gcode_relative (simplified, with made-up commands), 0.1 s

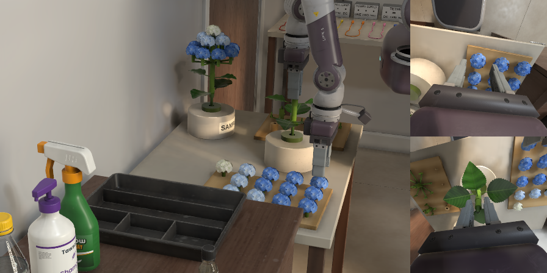R 358 -1 920, -1 -1 -100, 0 100 -1, 26. L 253 179 803, 0 0 -100, 4 100 0, 54. Base. Camera 88 1640 1446, 28 -89 -37, -95 -30 2

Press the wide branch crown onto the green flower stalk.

T1 G91 G1 X0.0 Y0.1 Z7.4
